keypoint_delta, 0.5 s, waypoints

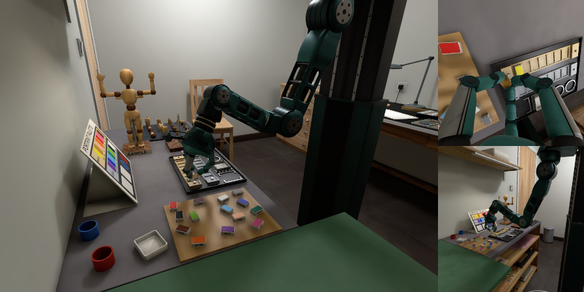R -83 344 661, -22 94 26, 38 -16 91, 18, tips 0 -22 152, 8 5 147, -18 10 152. Base. Camera 1215, 0 37 93, 100 1 0

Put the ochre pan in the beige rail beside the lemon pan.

R468518559520497532521501499t500508497i500500500m510494495 B500500500
